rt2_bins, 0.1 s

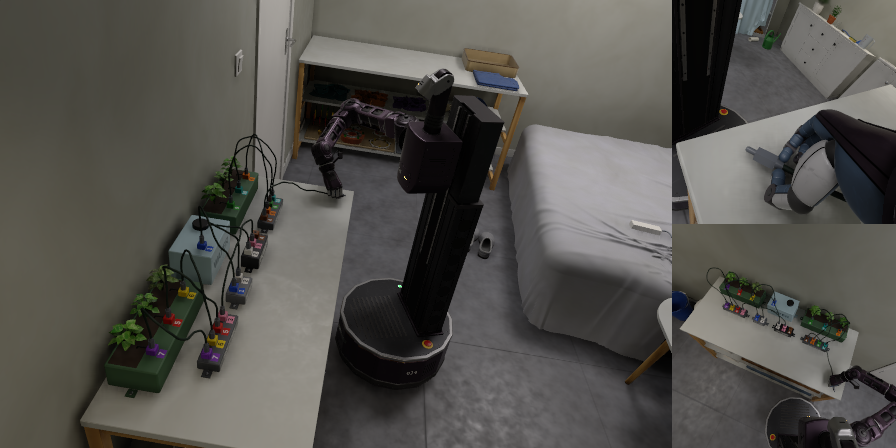R 309 -166 5, -20 -4 -98, -20 98 0, 5, tips 14 23 90, 16 44 92, 6 37 62, -9 34 56, -18 33 50. Base. Camera 828 1504 1075, -25 -79 -57, -97 22 12

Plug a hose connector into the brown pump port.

0 128 128 128 128 128 128 255 128 128 128 128 128 129 128 128 128 128 128 128 128 129 128 128 128 128
